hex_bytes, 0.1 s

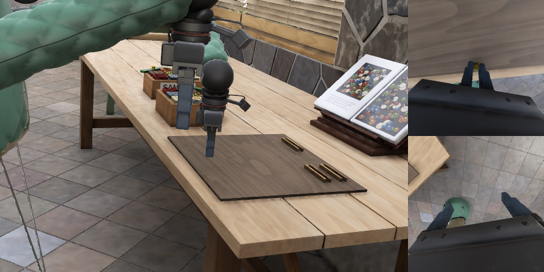R -12 234 868, 0 100 0, -1 0 -100, 110. L 58 474 1372, 0 100 0, -1 0 -100, 14. Camera 1310, 3 30 95, 100 -9 0

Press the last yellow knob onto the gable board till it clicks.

7F98017FC80080080000080C744729800800800FFF
